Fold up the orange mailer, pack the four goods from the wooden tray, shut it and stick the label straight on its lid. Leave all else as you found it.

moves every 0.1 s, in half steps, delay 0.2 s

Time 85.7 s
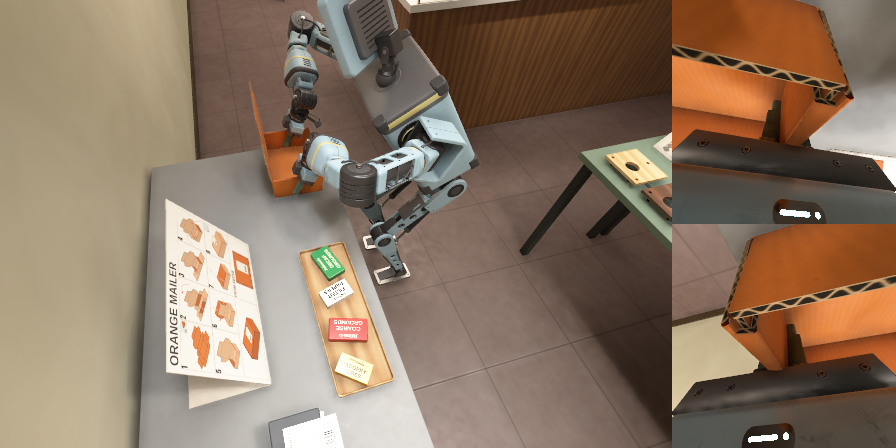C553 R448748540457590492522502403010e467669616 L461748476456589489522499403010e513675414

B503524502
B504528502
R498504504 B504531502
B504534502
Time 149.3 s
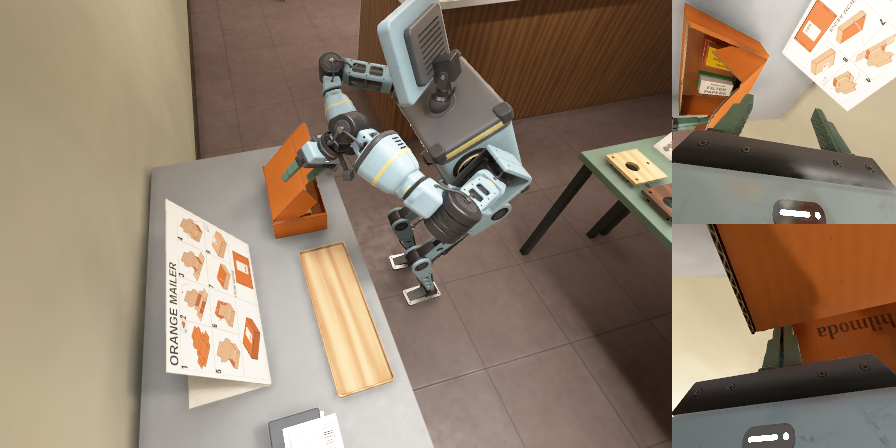C553 R460722495403506478522499402002e496688575 L472680426436577501435447446081e561661380

L474504603478516481500
L474506599480516481500
L478504587484514483500
L482504569486510487500
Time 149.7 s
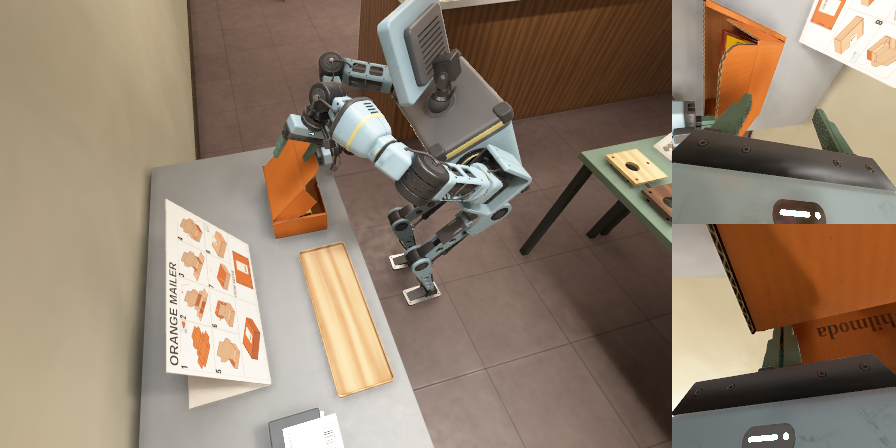C553 R460722495403506478522499402002e496688575 L466680448449586496420452464085e546655402

L497510543491506491500
L516522521
L531532509501502498500e506498474
L535538506502500496500
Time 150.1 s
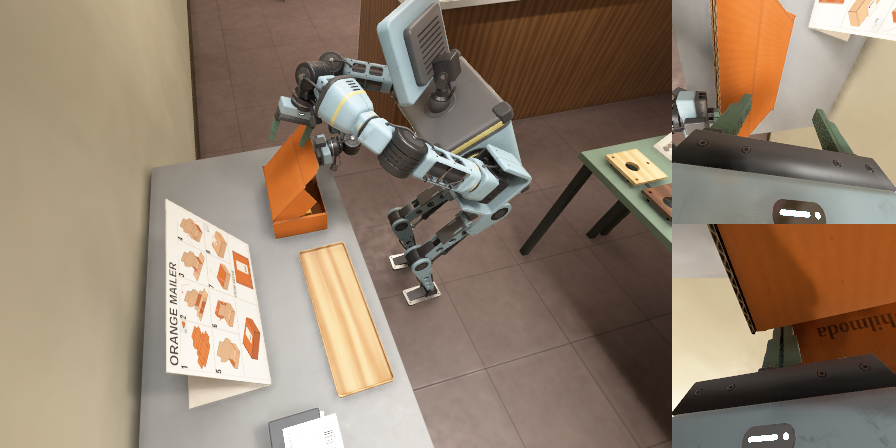C553 R460722495403506478522499402002e496688575 L462681465459591490412458477085e539655422

L530546506501500494500
L524554505502500492500
L514558503502500492500
L504560500503500490500
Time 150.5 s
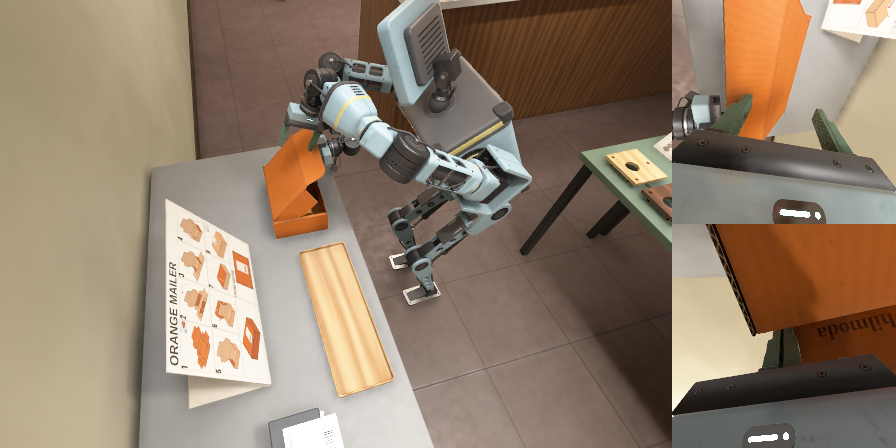C553 R460722495403505478522499403002e496688575 L468688467461592490411460478084e540655417

L492558498503502490500
L480556495502502492500e483526507
L470548492500500491500
L465540490502500492478
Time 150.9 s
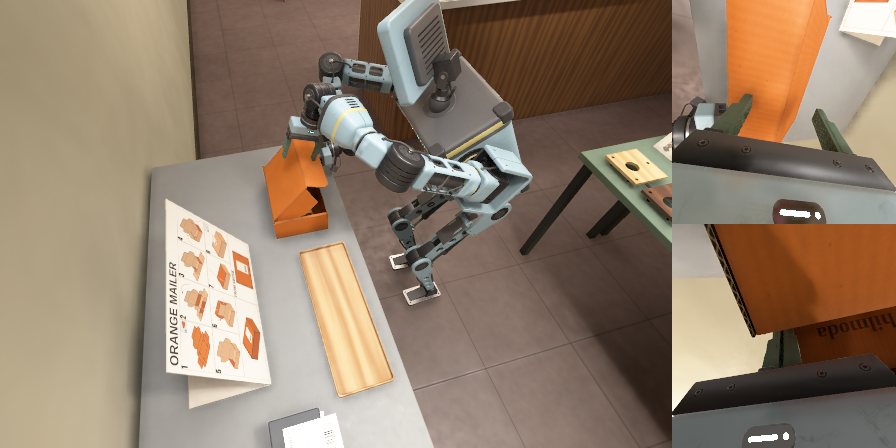C553 R460722495403505478522499403002e496688575 L469700468467594492409466477084e537661415

L473528491
L488518497499500502500
L501508498
L508506502497500505471
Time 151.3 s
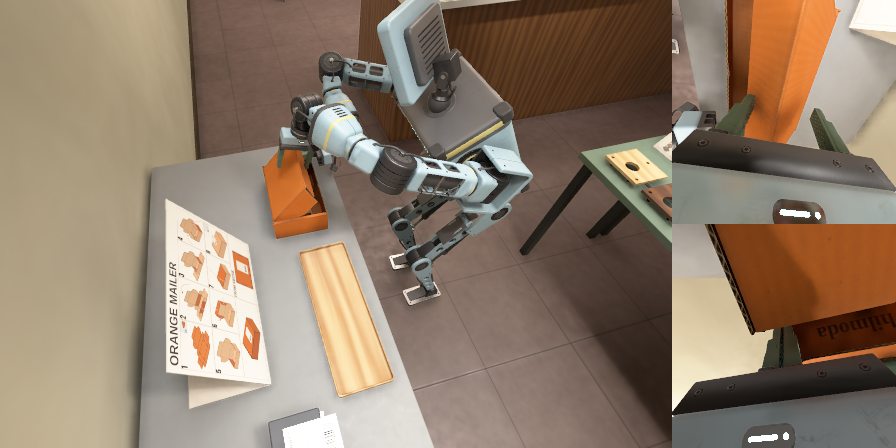C553 R460722495403506478522499402002e496688576 L464707466473596493407472477078e534666418

L508506502499500506500
L506502501498498508500
L506504501499500506500
L502502501497500505500
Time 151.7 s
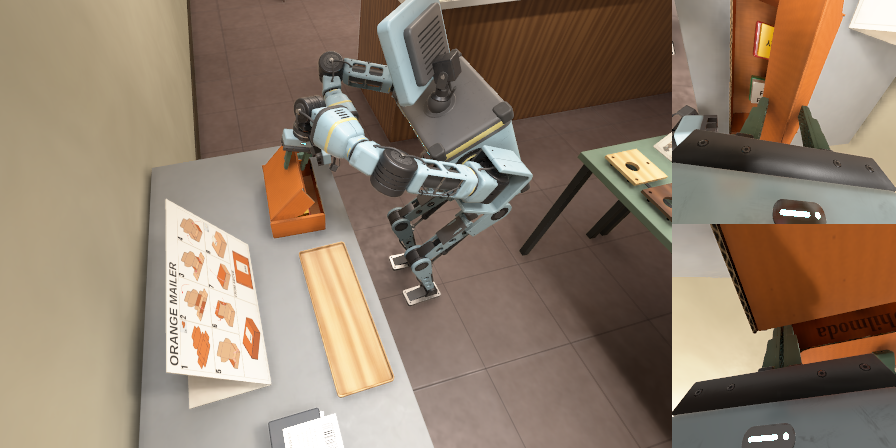C553 R460722495403506479521499402002e496688575 L465709467470595492408469477036e535666416

L498502499
hold
hold
R500500500498500499519
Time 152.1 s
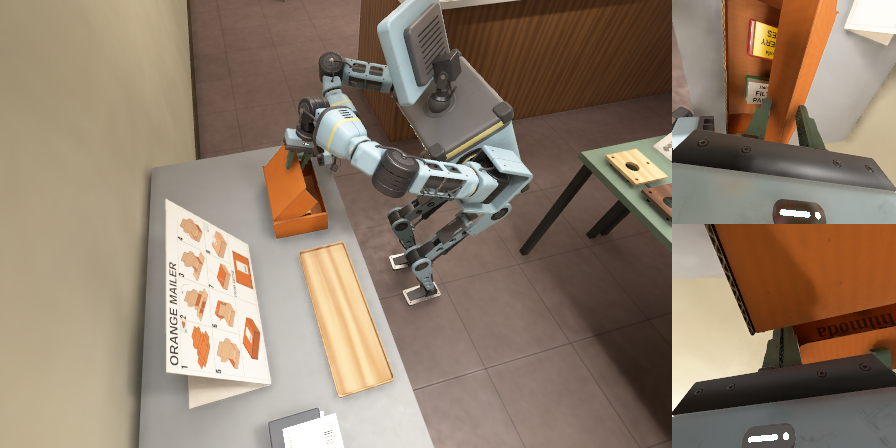C553 R460722495403506478522499402002e496688575 L465709467466594491409465477035e536665415

hold
hold
hold
hold
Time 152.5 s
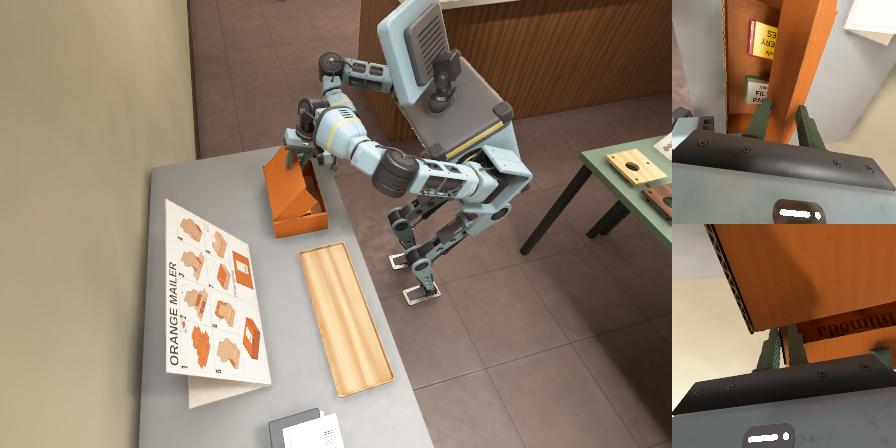C553 R460722495403506478522498402019e496688576 L465709467466594491409465477035e536665415

hold
R504500502
R521498508502498501500
R537498516504496502500
R541498529504494502500e507492528
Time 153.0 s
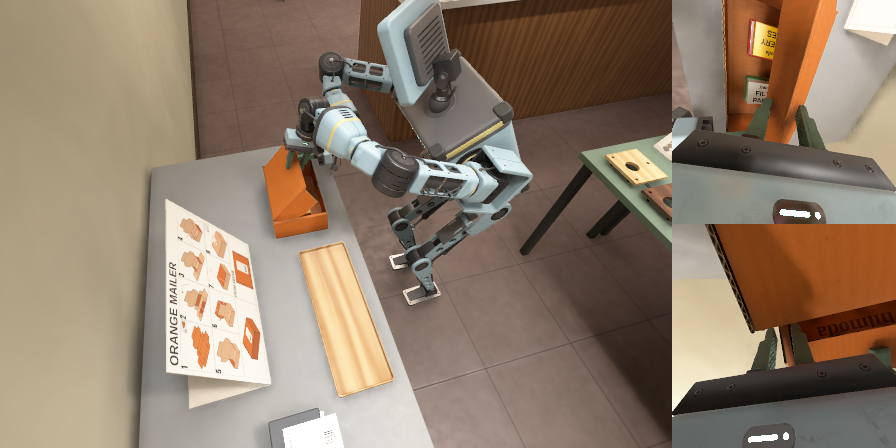C553 R461722495403506478522498402021e496688576 L465709467466594491409465477035e536665415

R533496543504494500500e513486542
R507492554511490496500e529476578
R484492557515484492500e545470604
R474488543519480489500e552472608
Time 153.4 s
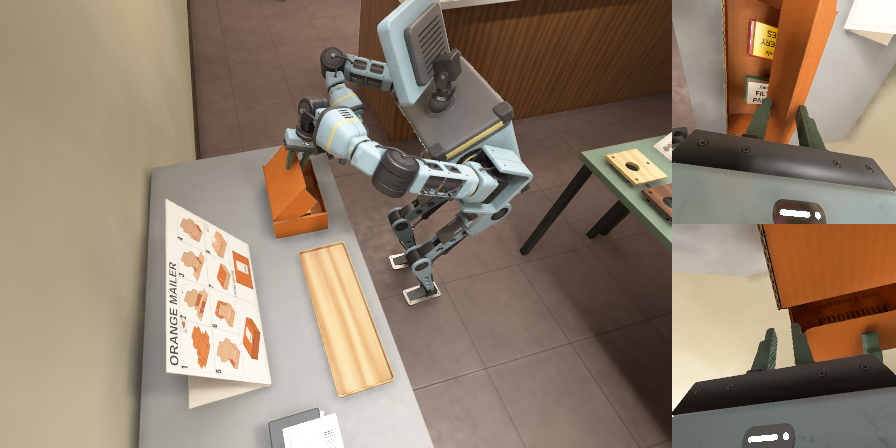C553 R469721502404507473527502404021e498687582 L465709467466594491409465477035e536665415

R475484528520476487500e555484592 L500504500501500503500
R476484517522474486500e555488584 L508514502497500514500
R477484515523472485500e553498573 L516526503492500525500
R480486513523474485500e544502555 L520534505491500531500
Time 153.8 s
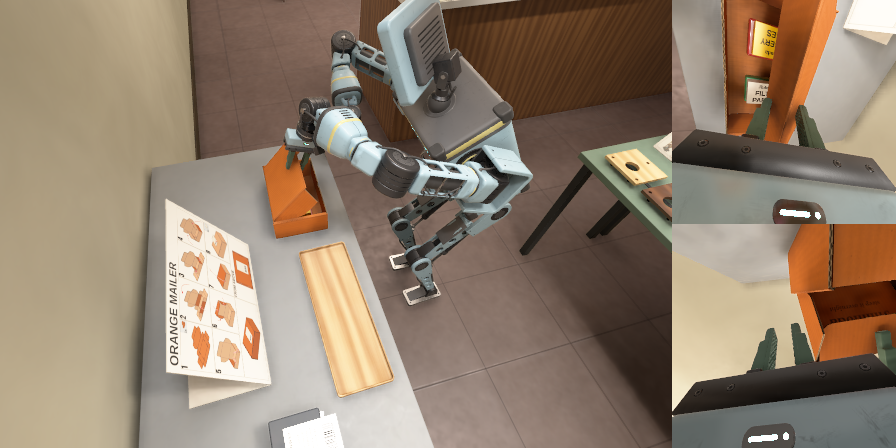C553 R463718511410519461542512410021e508682603 L465709467464593491410463477035e536665414

R480488513522474486507e538496541 L520538505493500532500e510494480
R482490509522472486500e529490527 L518540504493502532500e508494488
R484492510522474486500e521490517 L516540503491502531500
R487496509522474486500e514490509 L514540503491500531500
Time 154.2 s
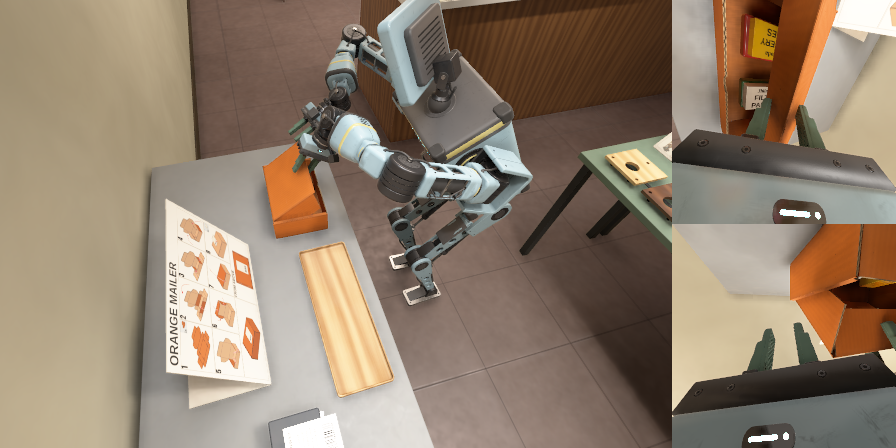C553 R460716514420534451558521421028e518681615 L469715468446583486420444479035e538664409

R487496505524474487500e504494502 L510534503495500524508
R488500505524474487500e498492495 L510522503499500502500
R491504505523474485500e493498492 L508510502505500480500
R492504503523474485500e486500487 L506504501508500470500
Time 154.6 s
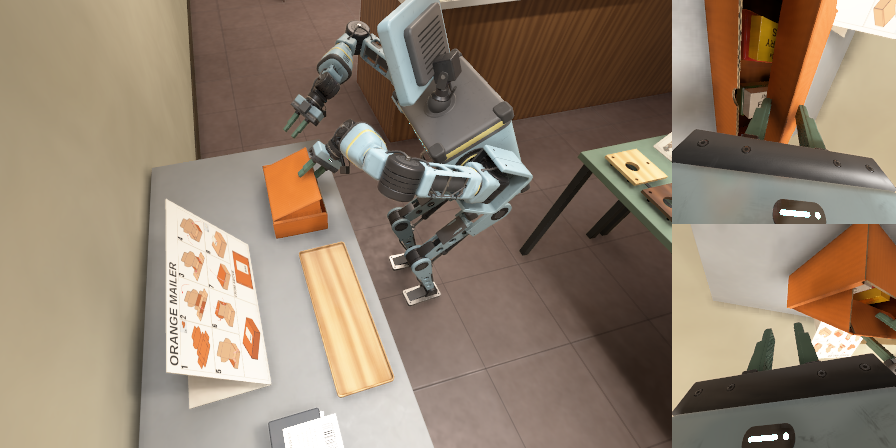C553 R456714516437553443576527440028e521679618 L472723468429568482434426483042e538664409

R492504503525472485500 L506504501507500468505
R492502503524472487500 L506502501507500468500
R492502503524474487500 L504502502509500469500
R492504503522474486500 L505502503509500469500
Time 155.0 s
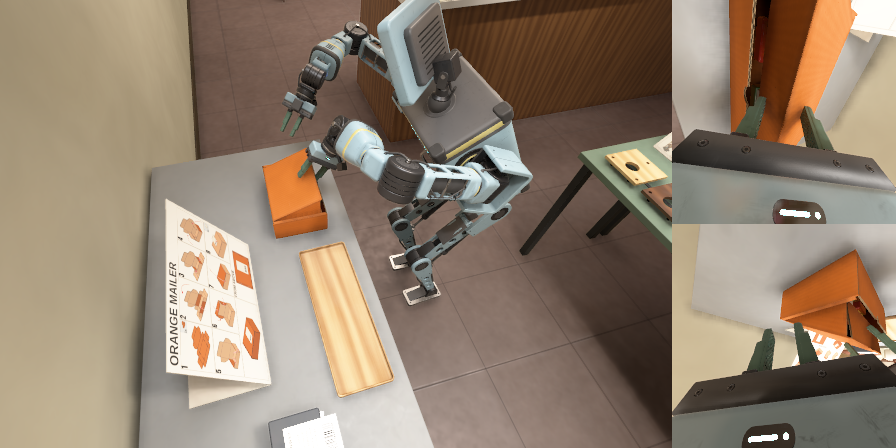C553 R454715517455569444588526461028e519678615 L474723469444582486421442480050e538664408

R492504503522474486500 L506500501509500469500
R492504503524474487500 L504500500508500470500
R492502503524474487500 L506502501505500476526
R492502503523474485500 L510512503499500497500
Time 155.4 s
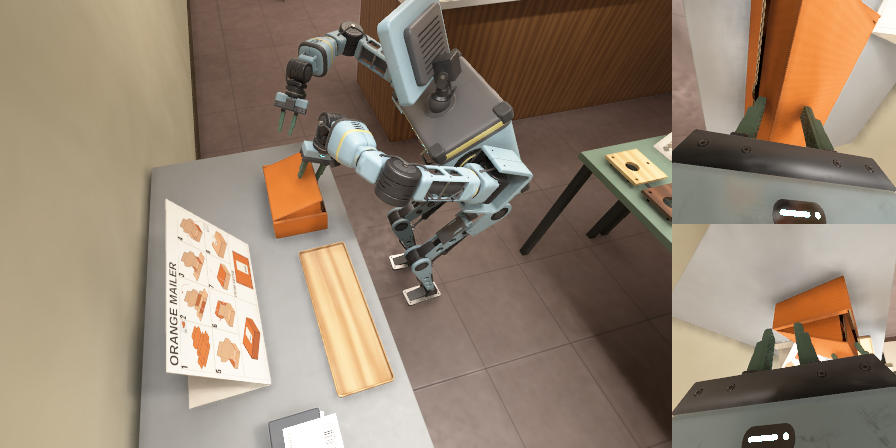C553 R453715517473582449596521484028e514676608 L475723469463593491410462477050e537667409

R491504505523474485500 L512520503495500515500e507488495
R491502505524474487500 L516522503497500516500
R491502505524474487500 L518528504
R492504503524476487500e477486438 L514532503501500494500
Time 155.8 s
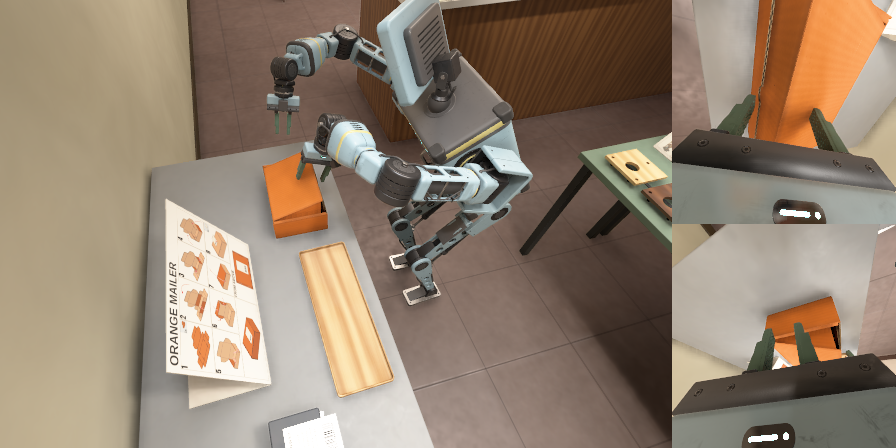C553 R451716518492592461599511506028e508674598 L477725470463592490410461478076e537667409

R492504503520478490500 L510534503503500488500
R495500502512488495500 L508528502503500490500
R499500502504496497500 L504522500501500494500
L504520502
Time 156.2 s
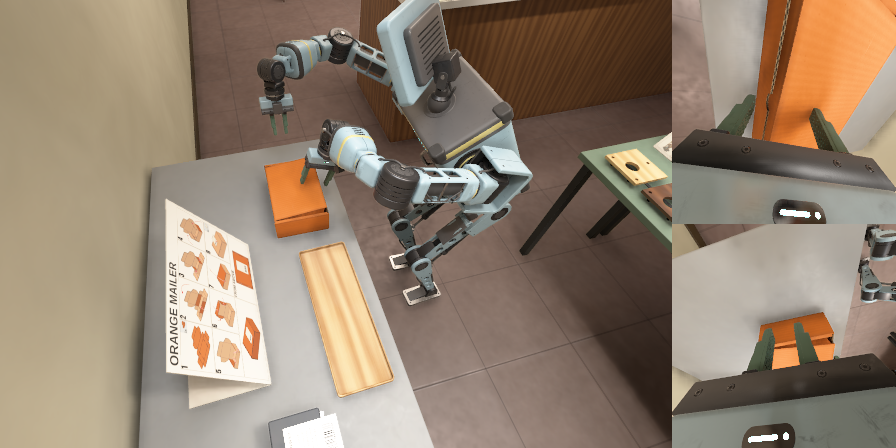C553 R450716519506597476597500524028e503671586 L480732470465593491409464477076e536669408

L502520501
hold
hold
L502500501
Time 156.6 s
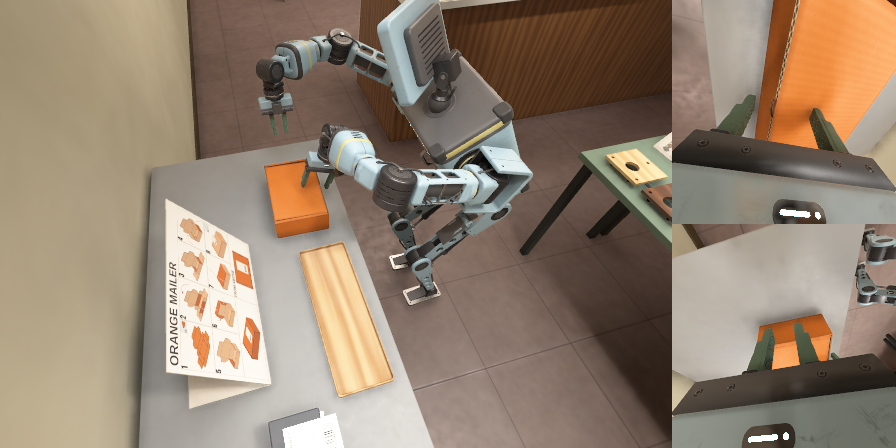C553 R450716519506597476597500525028e502671584 L480735470466594491409465477076e535672408

L502482501
L502458496501500498460
R500500500 L503438475499500502460e521466479
L507436450497500505460e533464460
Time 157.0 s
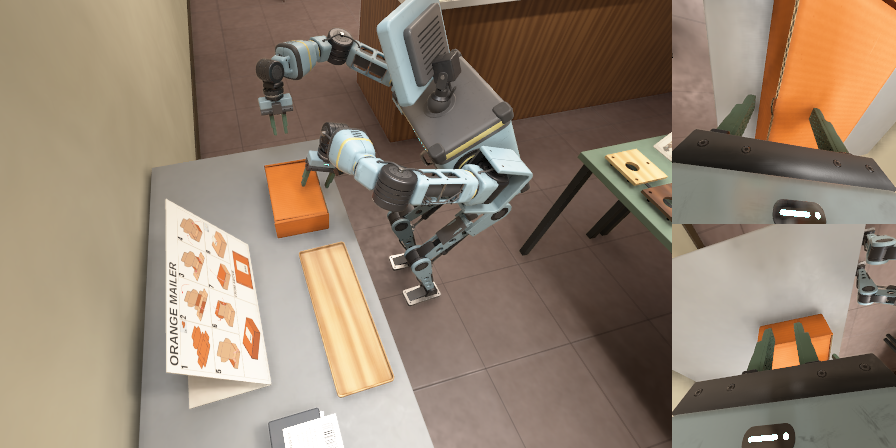C553 R450716519506597476597500525028e502671584 L480733470467594491409466477076e535671408

L512454421497500510500e545472435
L516476403498500513500
L518486395498500513500
L519488393497498512500
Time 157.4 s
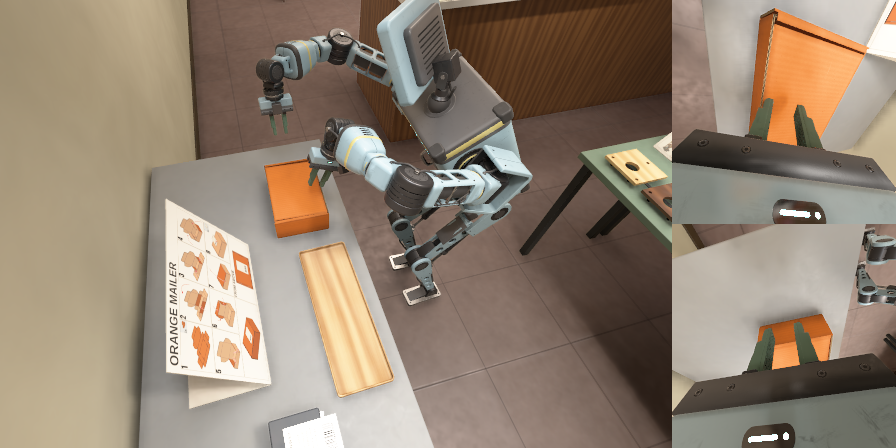C553 R450716519506597476597500525028e502671584 L482722458462592490411461478030e542665400

L519488393496498513500e569504422
L520488396496500513500e574508425
L520490396496500513500e577516429
L519492393496500513500e582522433
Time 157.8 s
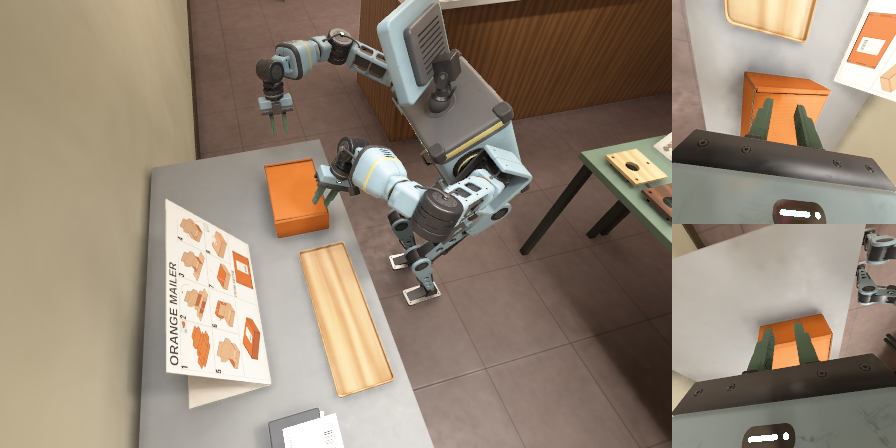C553 R450716519506597476597500525028e502671584 L486719438454588488415453478030e556666381

L518494395496500513500e583526440
L519494393496498513500e584532445
L518494395497498512500e582544451
L518494395497500512500e582558455
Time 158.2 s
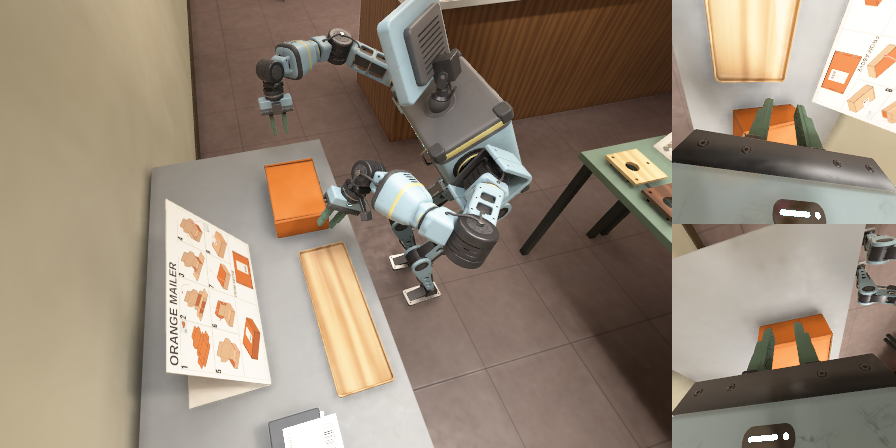C553 R450716519506597476597500525028e502671584 L490717412444582485421442480030e573670367

L518496395496500513500e585552463
L519496393496500513500e586538473
L518496395496500513500
L519500393496498513500
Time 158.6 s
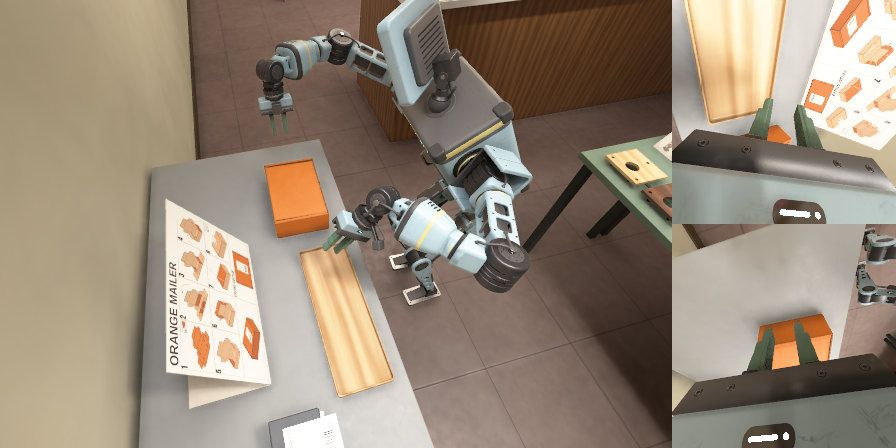C553 R450716519506597476597500525028e502671584 L494716392438576484426435481030e591681357

L519502393497498514500
L518504395497500514500
L518506395496500513500
L518504395496500513500
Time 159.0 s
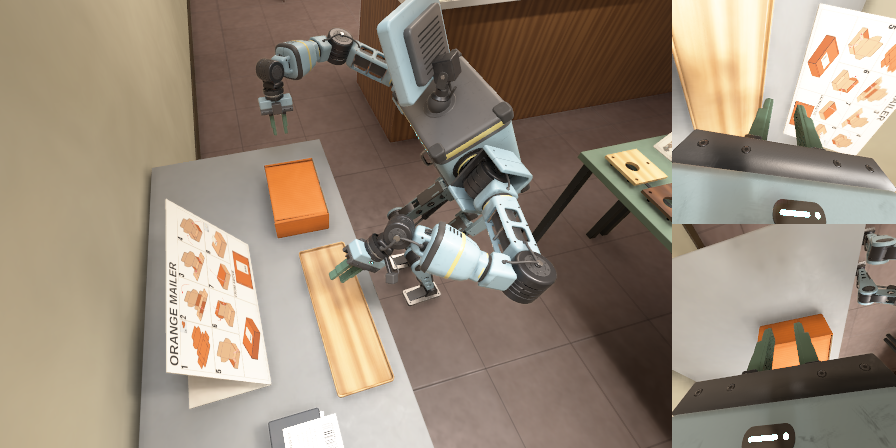C553 R450716519506597476597500525028e502671584 L498716369430569481433428482030e608689354

L518504395496500513500
L518506395497498514500
L520508396497498514500
L520508396496500513500
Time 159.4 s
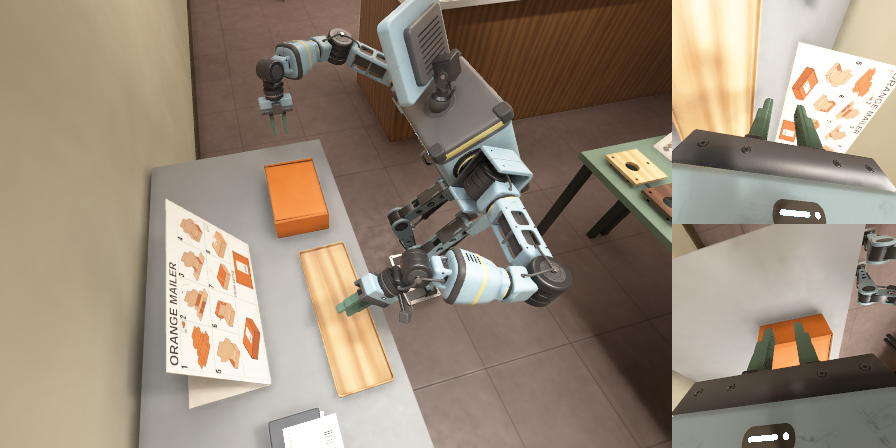C553 R450716519506597476597500525028e502671584 L502717343423560479442420485030e620695354

L519508393496500513500
L519510393496500513500
L518512395496500513500
L517514397497500512500
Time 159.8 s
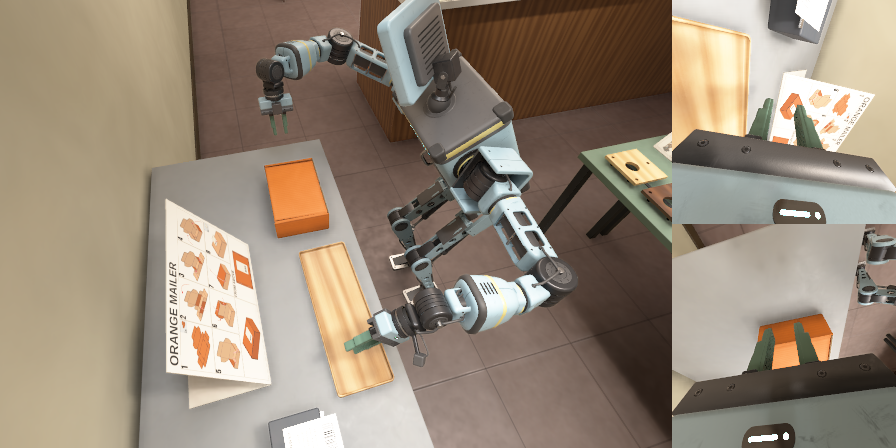C553 R450716519506597476597500525028e502671584 L506719320417551478450414487030e625697355

L516512403497500512500
L516510408497500512500
L514508422497500512500
L510506438497500510500
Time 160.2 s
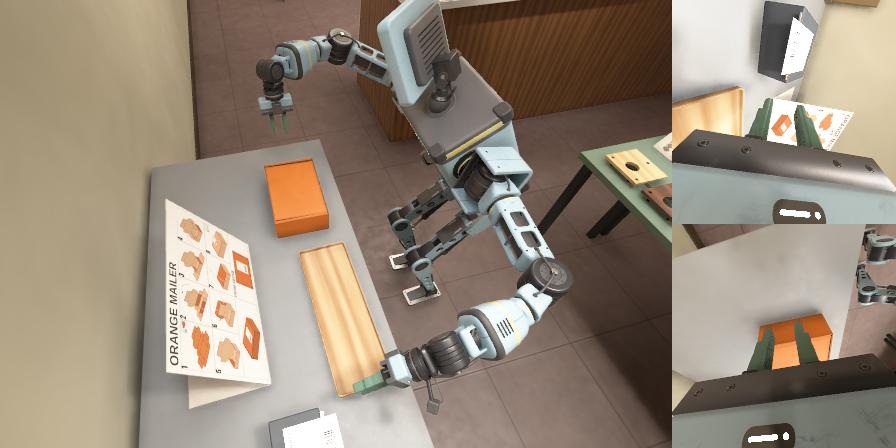C553 R450716519506597476597500525028e502671584 L510721298413543476458410489030e623697354

L504502464
L502500487
hold
hold
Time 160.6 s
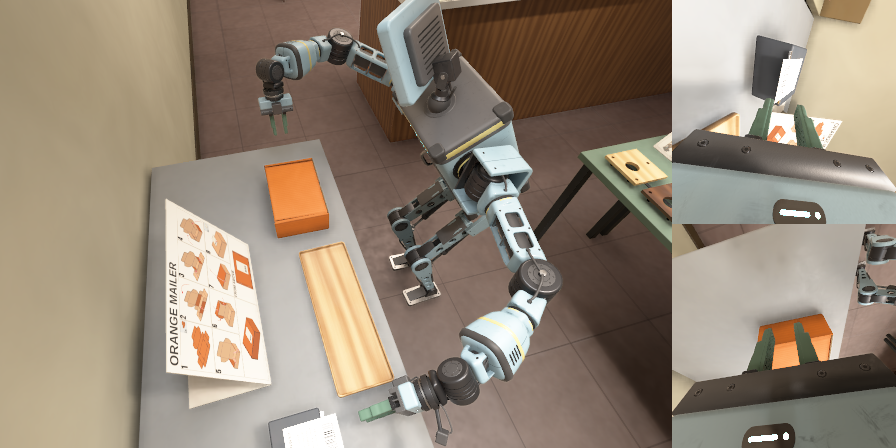C553 R450716519506597476597500525028e502671584 L512722287411538476463407490030e617697354

L483514489
L466528479499500502500
L450536475
L449534473
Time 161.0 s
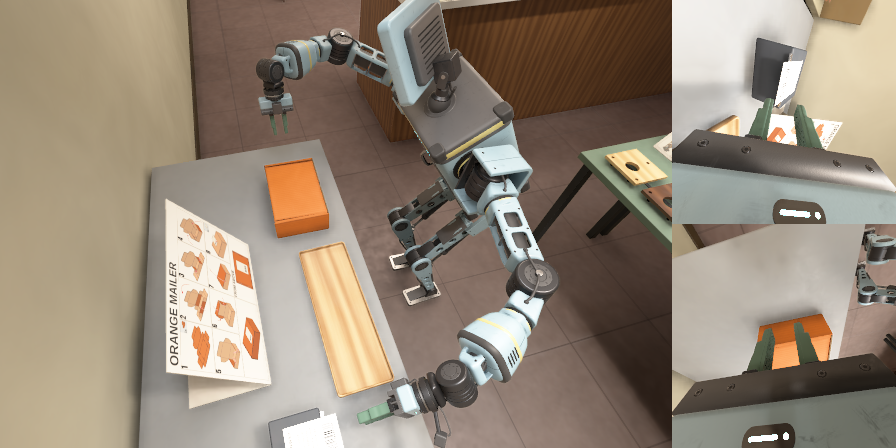C553 R450716519506597476597500525028e502671584 L510724285411538476463407490030e615697353

L455524478
L465514485
L471504490
L473502491e447518512
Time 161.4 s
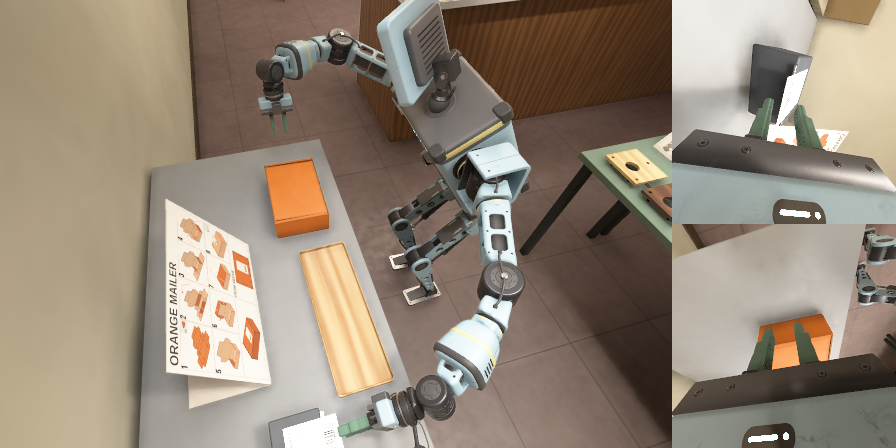C553 R449716519506597476597500525028e502671584 L500730280410537476464407490030e598701354

L482502496
hold
L501498498
L501498498500500500469
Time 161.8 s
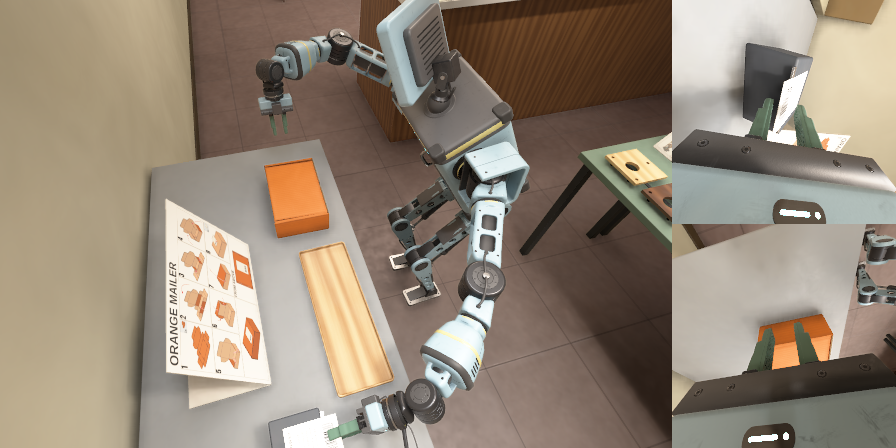C553 R449716519506597476597500525028e502671584 L495731279410537476464407490030e588704356

hold
L497500501
hold
hold
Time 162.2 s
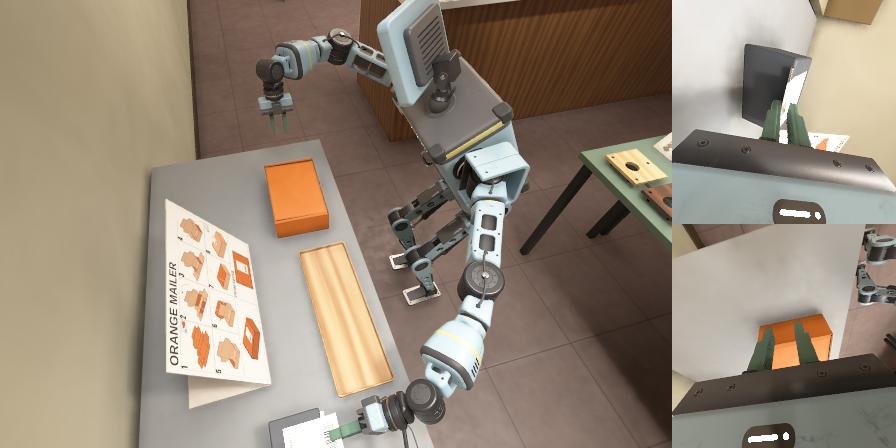C553 R450716519506597476597500525028e502671584 L495731279410537476464407490004e587704357

L502510501
L504508502
L504506502
L504504502
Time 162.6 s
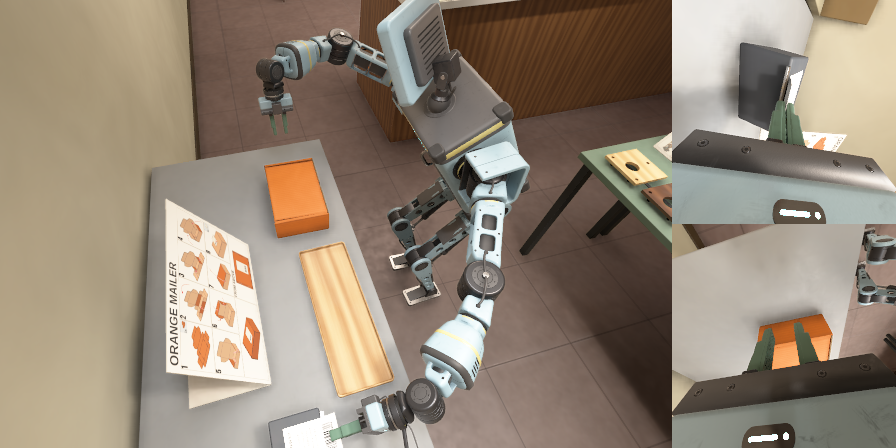C553 R450716519506597476597500525028e502671584 L495730279410536475466407490000e587704357

L502502501
L502500501
hold
hold
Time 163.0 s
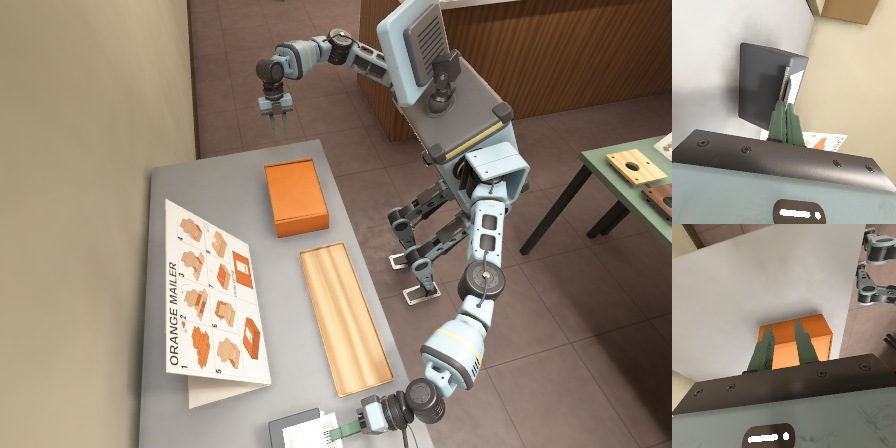C553 R450716519506597476597500525028e502671584 L495730279410536475465407490000e587703356

L504484502
L504466502
L504450502
L501440503e511486496
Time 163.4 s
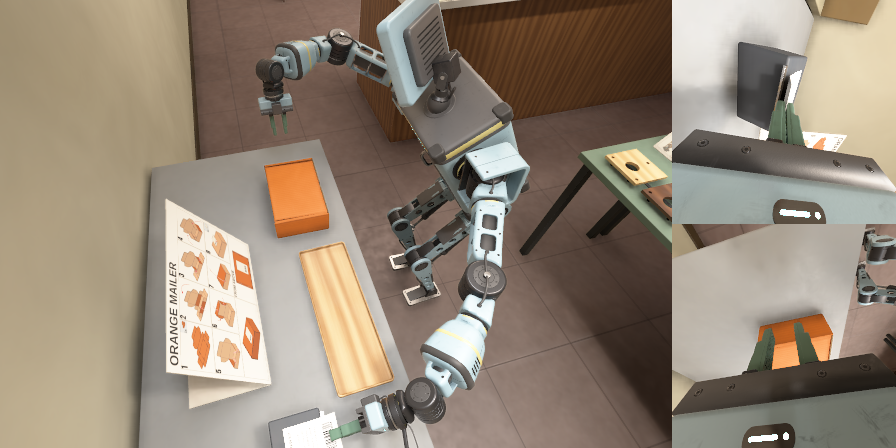C553 R449716519506597476597500525028e502671584 L495727279410537475464407490000e587703356

Re500500500 L498428519e536484495
L495424538e555474491
L494446557
L493488574
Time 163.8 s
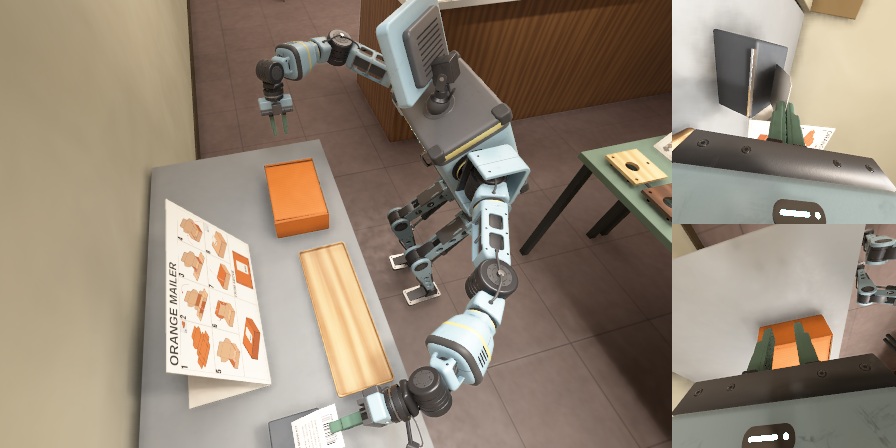C553 R449716519506597476597500525028e502672584 L495713282410537476464407490000e592699355

L488500588500500500500
L488502601
L488500612
L487500614
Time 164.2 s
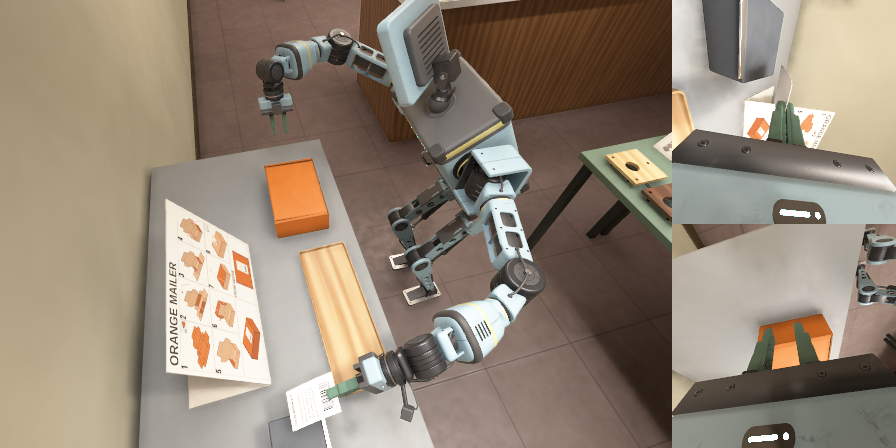C553 R450716519506597476597500525028e502671584 L493709298411537475464407490000e606696353

L484500615
L486502611
L486502611
L486500611
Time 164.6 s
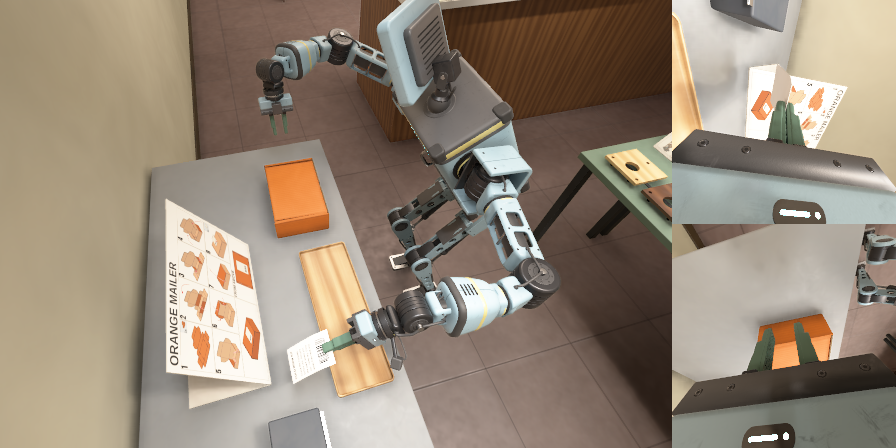C553 R450716519506597476597500525028e502671584 L491709320410537476464407491000e614696353

L486500611
L486500611e481494498
L486500611e472494498
L485500613499502502500e463492498
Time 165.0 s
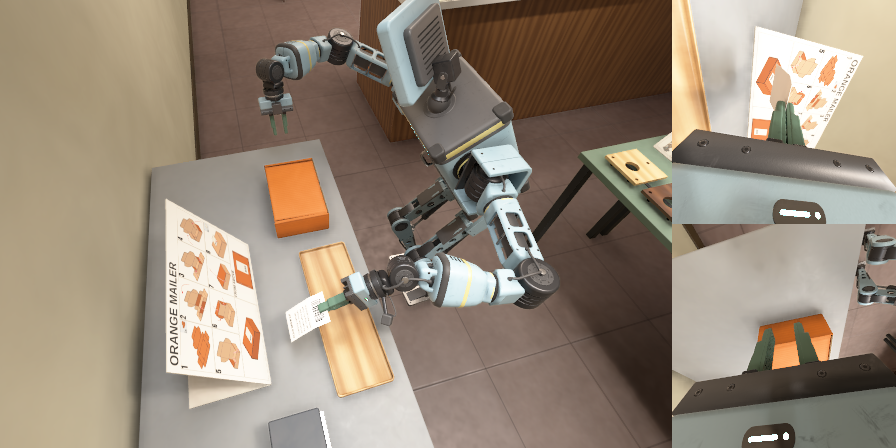C553 R450716519506597476597500525028e502671584 L487710347410537476464407490000e614696353

L486502611
L486498611
L486502611
L487502609
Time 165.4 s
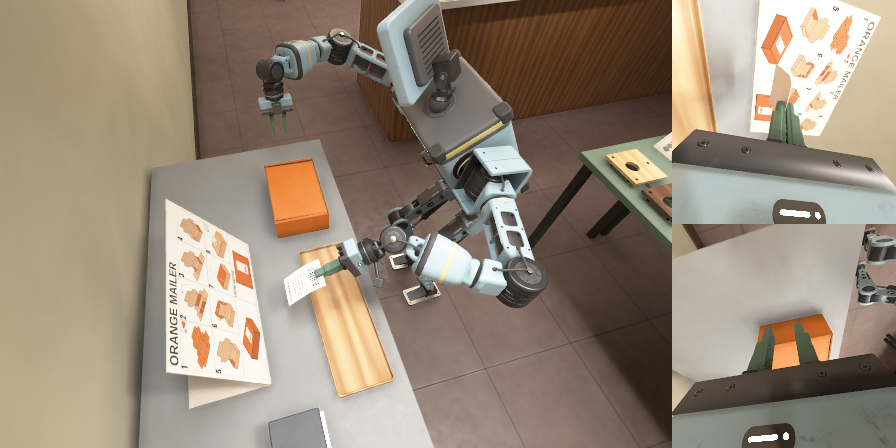C553 R450716519506597476597500525028e502671584 L484710371410537476464407491000e606695353

L486500611e417490515
L487500609e414486521
L486500611e405488530
L486500611e401490539
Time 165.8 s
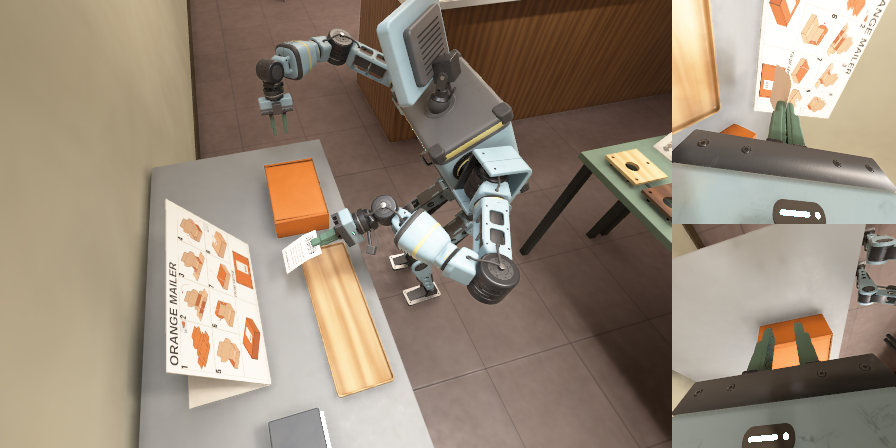C553 R450716519506597476597500525028e502671584 L481710395410537476464407491000e591694355

L487502609e403490544
L486500611500502500500e401488556
L487502609
L486500611
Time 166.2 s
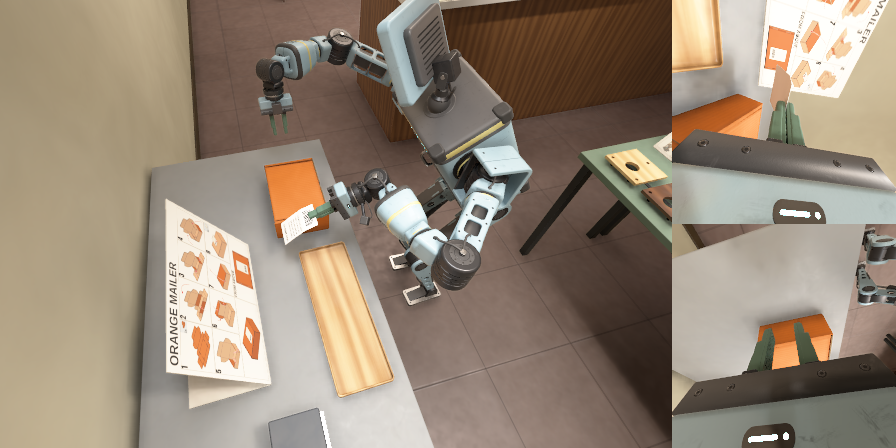C553 R450716519506597476597500525028e502671584 L479710419410537477464407491000e570691364

L486500611e410490585
L485500613e417480588
L487502609e428480594
L488502607e436490595
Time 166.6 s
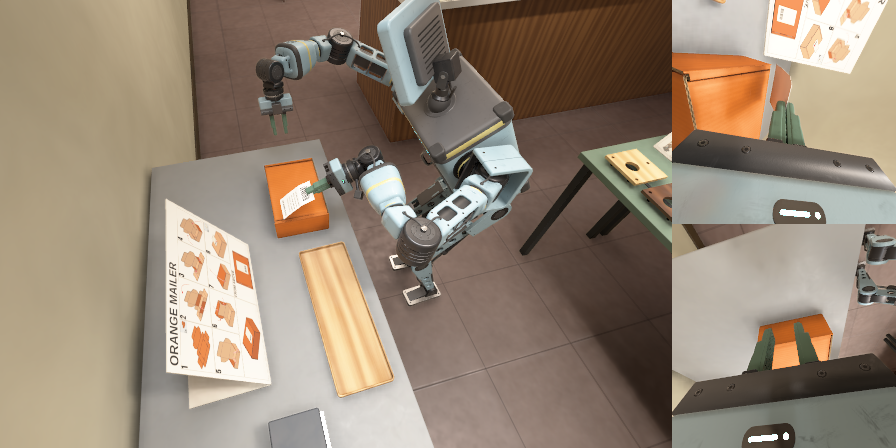C553 R449716519506597476597500525028e502671584 L476710443410537477464407491000e549689379

L487494600e447496590
L492506581e461502575
L493500555
L497500525
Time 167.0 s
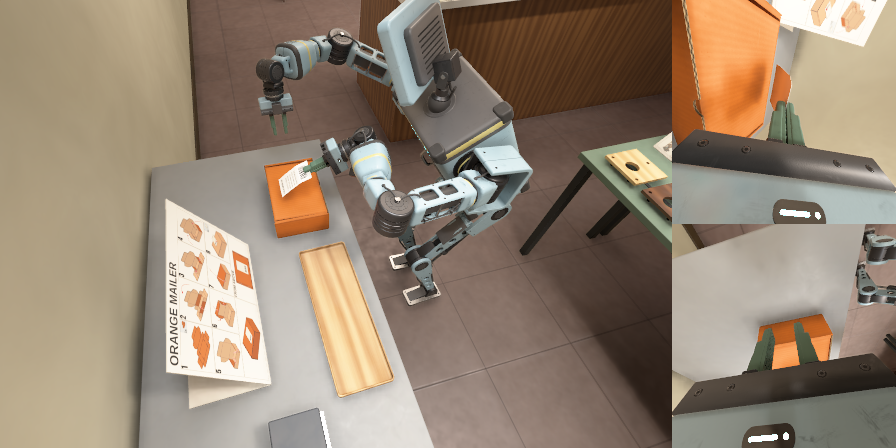C553 R450716519506597476597500525028e502671584 L473710463410537477464407491000e535687400

L499500506500502500500
hold
hold
R500500500
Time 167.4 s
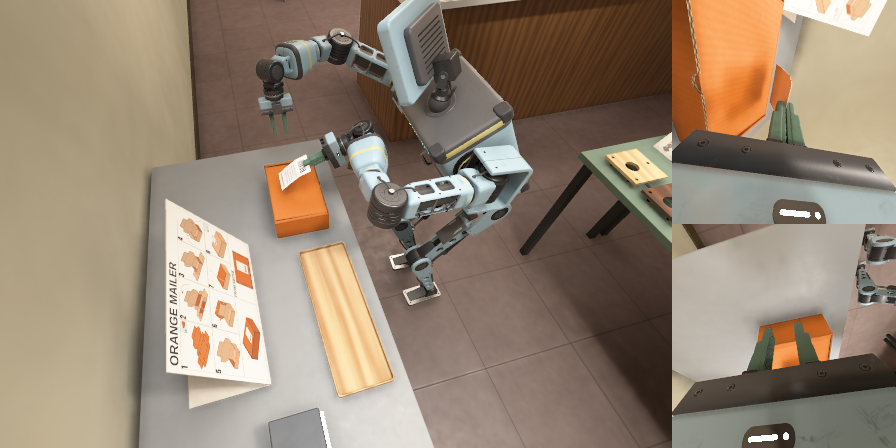C553 R450716519506597476597500525028e502671584 L473710471410537478464407492000e532687406

R501500498500500500484 L500502500
R500502482 L500516500
R500504460 L502532501
R499508433 L502538501502500501500
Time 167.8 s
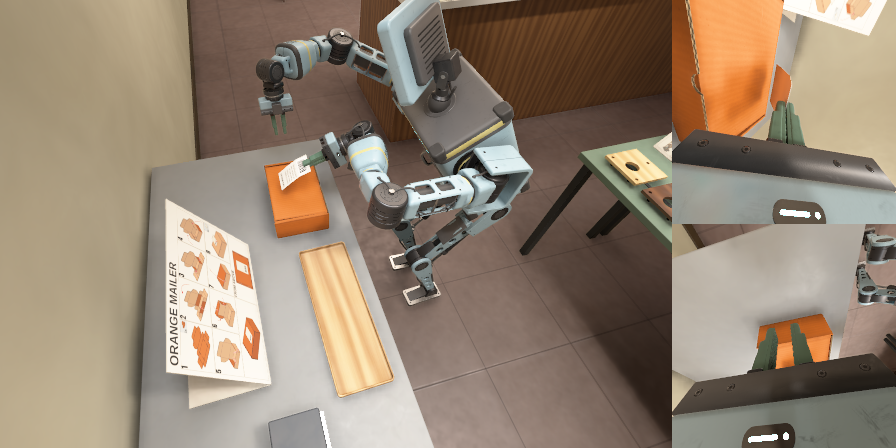C553 R450716518506597476597500525013e502671584 L472711471410537478464407492000e532687406

R498510412 L501536503
R498512399502502501500e488500416 L502532501
R498512394e490502406 L500528500
R500510395e493506401 L500528500
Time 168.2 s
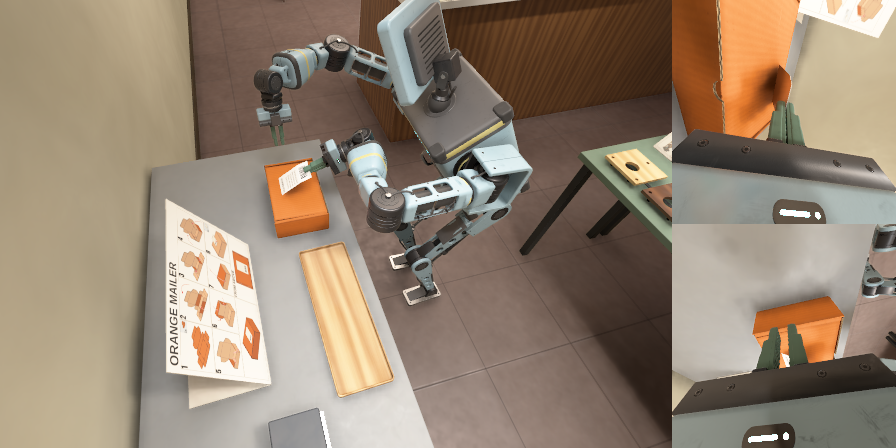C553 R449718503506597476597500525012e499672574 L473719471410537478464407491000e532691407

R501510398e498514403 L500528500
R509518404e503514412 L502530501
R520524414 L500528500
R523528435 L499520502
